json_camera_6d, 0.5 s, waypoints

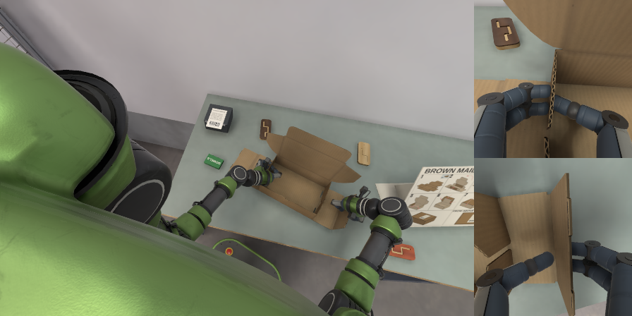R 425 212 872, 6 35 93, 86 45 -23, 12, tips 0 -8 130, 12 22 131, -12 21 131. L 159 35 984, 47 -32 82, 83 47 -29, 0, tips 0 4 126, 12 -9 132, -12 -10 129. Base. Camera 926, 0 -46 -89
{"right": {"position": [0.425, 0.212, 0.872], "rotation": [0.504, -0.818, 0.277, 0.862, 0.453, -0.230], "gripper": 0.012, "thumb": [0.000, -0.008, 0.130], "index": [0.012, 0.022, 0.131], "middle": [-0.012, 0.021, 0.131]}, "left": {"position": [0.159, 0.035, 0.984], "rotation": [0.294, -0.823, -0.486, 0.835, 0.469, -0.289], "gripper": 0.000, "thumb": [0.000, 0.004, 0.126], "index": [0.012, -0.009, 0.132], "middle": [-0.012, -0.010, 0.129]}, "base": [0.000, 0.000, 0.000]}

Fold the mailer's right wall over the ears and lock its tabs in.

{"right": {"position": [0.393, 0.173, 0.840], "rotation": [0.501, -0.830, 0.243, 0.837, 0.394, -0.379], "gripper": 0.000, "thumb": [0.000, 0.009, 0.116], "index": [0.012, 0.005, 0.123], "middle": [-0.012, 0.004, 0.123]}, "left": {"position": [0.160, 0.041, 0.991], "rotation": [0.277, -0.813, -0.512, 0.830, 0.470, -0.299], "gripper": 0.000, "thumb": [0.000, -0.011, 0.115], "index": [0.012, 0.007, 0.121], "middle": [-0.012, 0.005, 0.121]}, "base": [0.000, 0.000, 0.000]}
